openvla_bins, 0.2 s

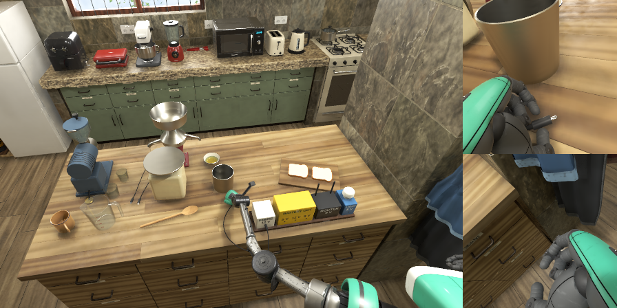R 842 431 1067, -74 31 60, 61 -9 79, 10, tips 17 29 106, 17 65 108, 7 44 74, -10 40 66, -21 39 59. L 35 250 1474, 30 45 84, 75 43 -50, 10, tips 18 -29 106, 18 -65 108, 7 -44 74, -10 -40 66, -22 -39 60. Base. Camera 1170, -1 -74 -67

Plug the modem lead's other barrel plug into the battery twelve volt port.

128 128 128 128 128 128 28 128 128 128 128 128 128 128 128 128 128 128 128 128 128 128 128 130 130 128 127 128 28 128 128 128 128 128 128 128 128 128 128 128 128 128 128 128 128 128 128
